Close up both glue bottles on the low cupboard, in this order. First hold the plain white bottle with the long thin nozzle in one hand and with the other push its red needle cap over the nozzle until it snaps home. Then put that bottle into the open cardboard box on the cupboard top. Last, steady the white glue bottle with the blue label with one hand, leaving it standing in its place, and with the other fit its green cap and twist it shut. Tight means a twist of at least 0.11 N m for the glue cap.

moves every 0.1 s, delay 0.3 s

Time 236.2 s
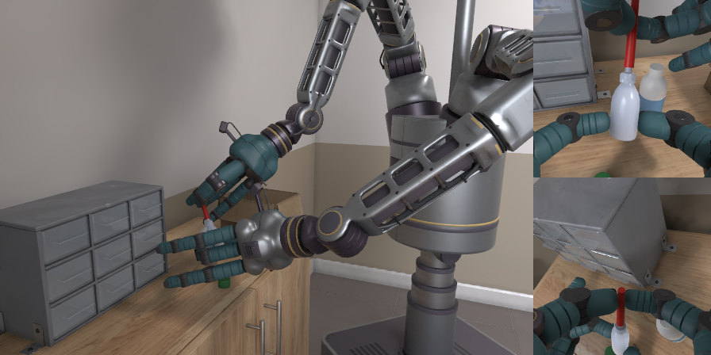C513 R459569484423557469492538592003t500482707i537638727m500513710r463635727e570420537 L470593476423531556559499581030t500532708i537368729m500474710r463363727e623495422

R501498501t500501499i500498500m500497499r500502499
R501499501t500499500i500502499m500501500r500505498
R501499501t500499500m500501500
Rt500498500m500502500
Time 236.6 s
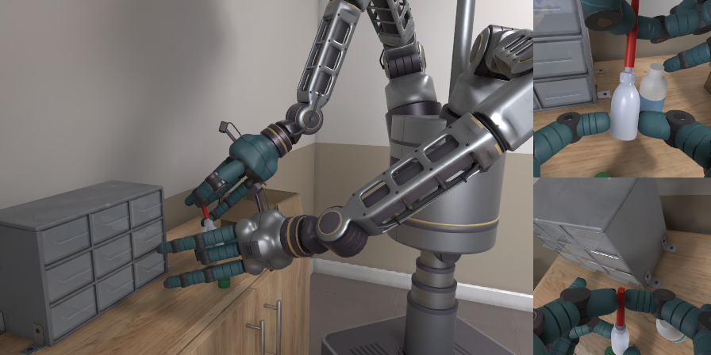C513 R459569484423556470492538592003t500482707i537631730m500513710r463625732e570420537 L470593476423531556559499581030t500532708i537370730m500474710r463363727e623495422

Rt500498500m500502500
Rt500496499m500503499
R503498502
R504497502t500499500i500514491m500504500r500515491
Ri500519488r500522487
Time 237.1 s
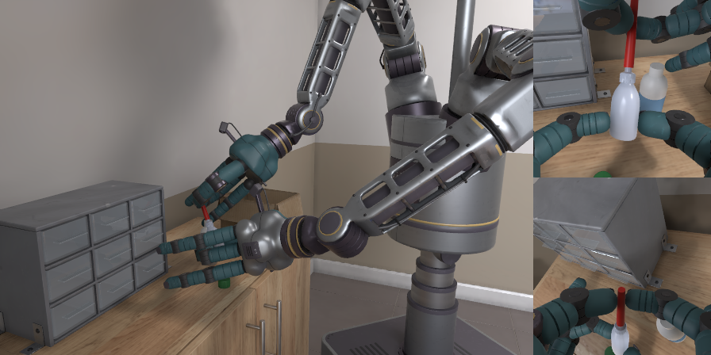C513 R459569484423556470492538592008t500479708i537633729m500516711r463630730e570420537 L470593476423531556559499581030t500532708i537370730m500474710r463363727e623495422

Ri500524483r500522486
Ri500517487r500519486
Ri500512490r500513489
Rt500503500i500508493m500498500r500510491
